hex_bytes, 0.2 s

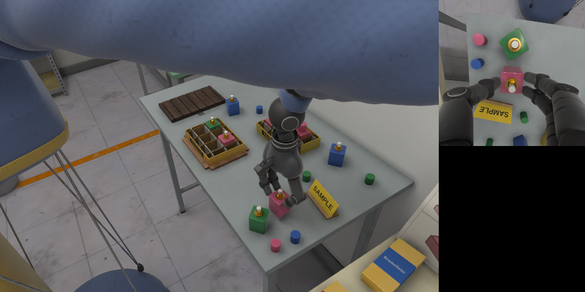R 107 664 567, -1 100 2, -54 -2 84, 40, tips 0 -32 176, 15 31 178, -15 30 178. Base. Camera 748, -5 65 76, 100 8 0

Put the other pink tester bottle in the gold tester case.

803898605800800800D6380081A8008007DD7F18007F3800800800800
